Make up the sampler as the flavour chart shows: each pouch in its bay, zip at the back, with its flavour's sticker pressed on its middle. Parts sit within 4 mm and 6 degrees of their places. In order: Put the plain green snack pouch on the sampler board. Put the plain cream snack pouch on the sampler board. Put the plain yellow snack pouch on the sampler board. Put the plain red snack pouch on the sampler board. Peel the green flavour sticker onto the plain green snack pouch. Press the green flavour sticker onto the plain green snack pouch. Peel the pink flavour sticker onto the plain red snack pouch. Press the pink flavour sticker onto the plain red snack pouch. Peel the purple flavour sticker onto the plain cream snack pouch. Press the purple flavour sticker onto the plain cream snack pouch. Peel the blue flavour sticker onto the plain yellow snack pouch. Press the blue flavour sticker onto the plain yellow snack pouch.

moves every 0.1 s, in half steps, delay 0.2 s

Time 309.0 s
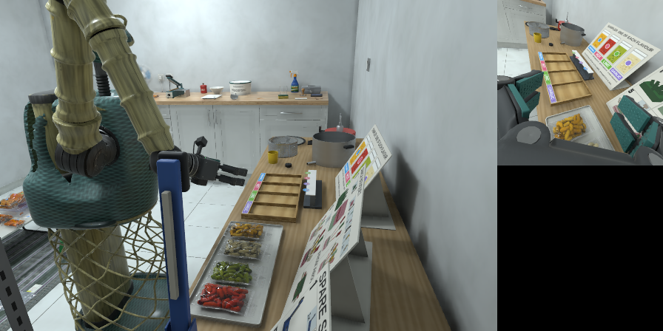C521 R481593480564542564570500429112e394463467

hold
R500496500
R500490500e500490500
R501480502e502480499
R501470502e502470499
R498462501e500462500
R498454501e496456502
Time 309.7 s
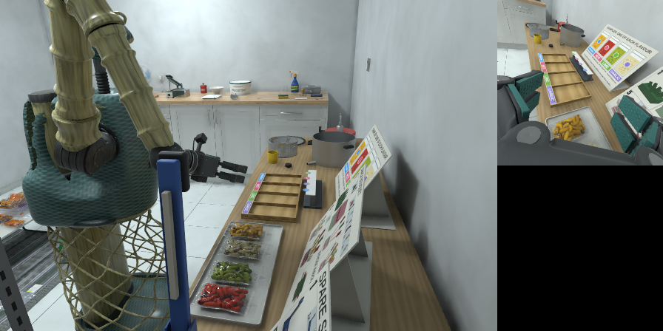C521 R481590480564542564570500429112e394460467

R501448502e492454506
R501450502e492456506
R500456500e496460502
R500464500e503462497
R500464500e504462498
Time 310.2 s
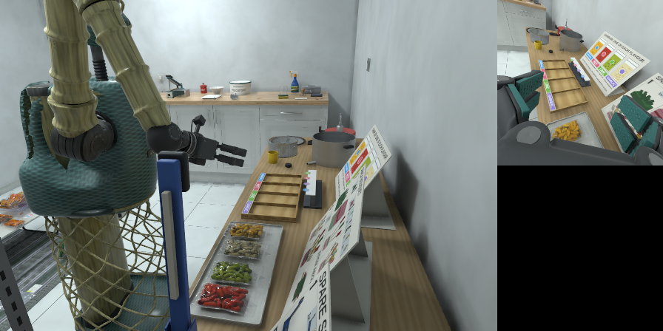C521 R481577480564542564570500429112e392449468

R500460500e500460500
R499460503e500460500
R499462503e501460497
R500460500e502460499
R500456500e498458501
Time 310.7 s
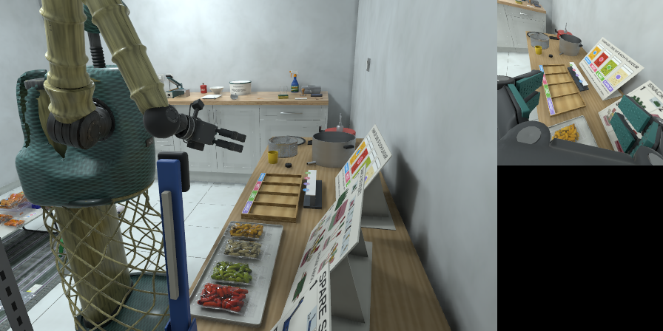C521 R481566480564542564570500429112e392438468

R501458502e500460500
R501460502e500460500
R500462500e502462499
R500462500e502460499
R500460500e502460499
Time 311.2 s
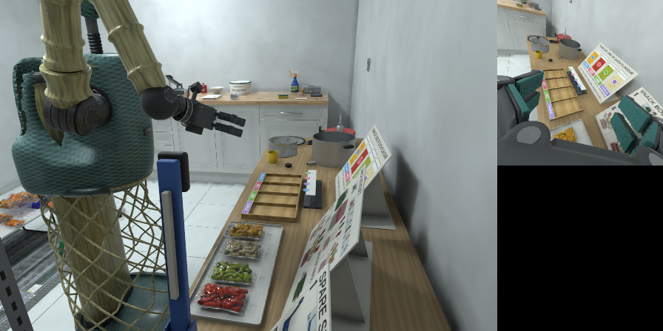C521 R481555480564542564570500429112e392427468

R501460502e501460497
R499460503e499460498
R500460500e500460500
R500460500e500460500
R501460502e500460500
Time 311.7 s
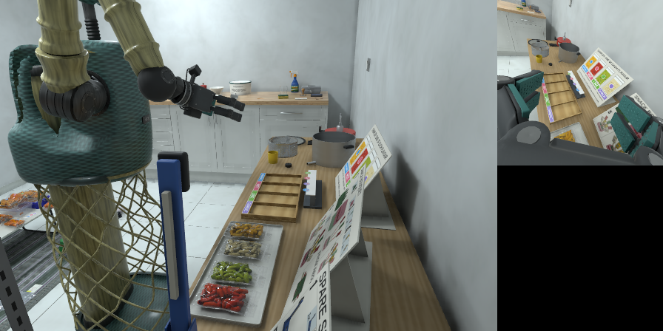C521 R481544480564542564570500429112e393416468

R501462502e502460499
R498468501e507464495
R498476501e510470492
R500486500e507482495
hold
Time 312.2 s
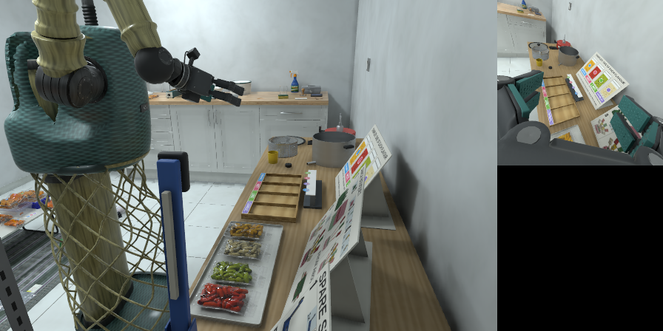C521 R481534480564542564570500429112e393405468

hold
hold
hold
hold
B500500503
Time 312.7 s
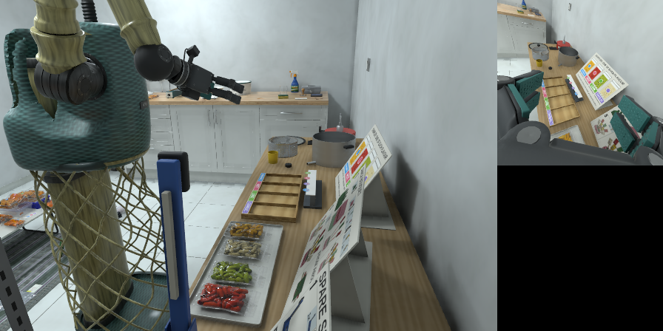C521 R481533479564542564570500429112e394403467

B500500516
B500500533
R504500505 B500500544
R505500507 B500500543
B500500531
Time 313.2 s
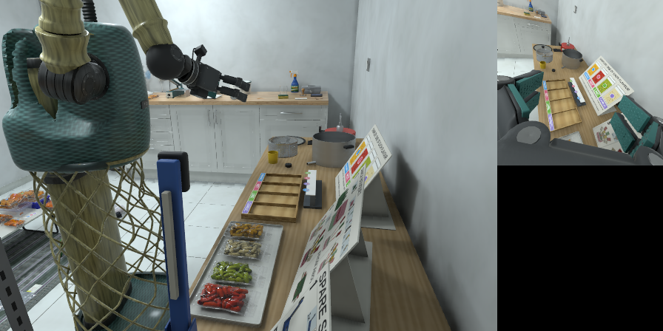C521 R486533488560542568575500434112e399403469

hold
R495498495
hold
hold
hold
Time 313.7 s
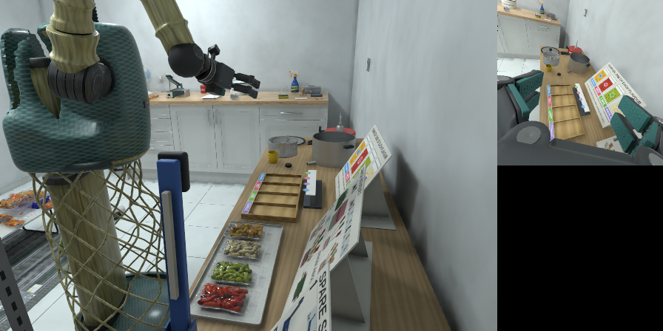C521 R491533499555542572580500440112e407403474

hold
hold
hold
hold
hold
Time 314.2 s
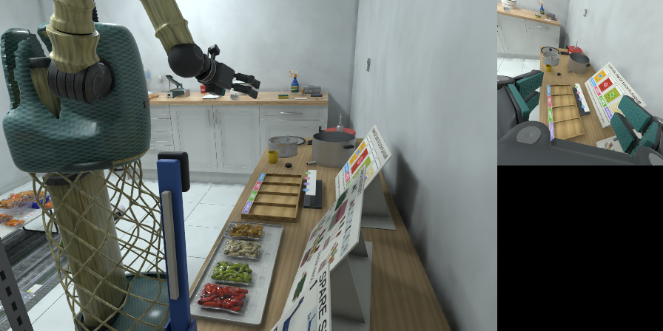C521 R491533499555542572580500440112e407403474

hold
R498504500500500502500
R495514497500500506500e505504495
R492528494497500513500e508506490
R487540491494502518500e513508484
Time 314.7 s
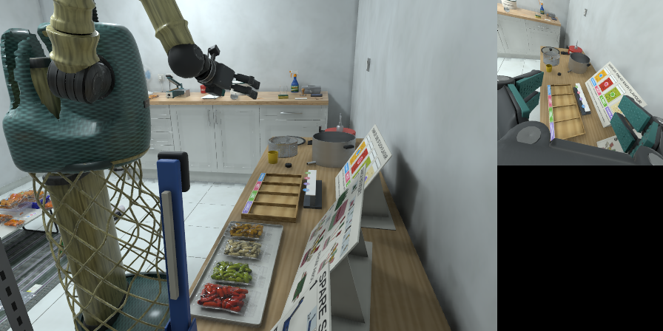C521 R491534499554543572580501440112e407403474

R482552488494502524500e516510481
R478562485493502529500e521514478
R472572478490504532500e523518476
R468580473486506535500e526518473
R464586466483508537500e531524469
